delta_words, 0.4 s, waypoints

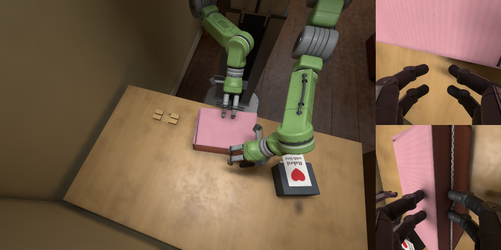R 124 663 371, -11 80 -59, 14 60 78, 34, tips 18 -28 146, 18 22 145, -18 23 145, -18 -28 146. L 141 679 179, -42 91 1, 90 42 -8, 29, tips 19 22 146, 18 -23 147, -18 -23 147, -18 23 146. Base. Camera 1561, -6 90 43, 100 6 0

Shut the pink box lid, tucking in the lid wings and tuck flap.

R right 2 down 14 away 6 tipaway 0 open 19t500491500i500514501m500513501r500492500 L right 54 up 25 away 22 tipnear 5 ccw 28 tipleft 6 open 1t500500500i500500500m500500500r500500500 B500500500
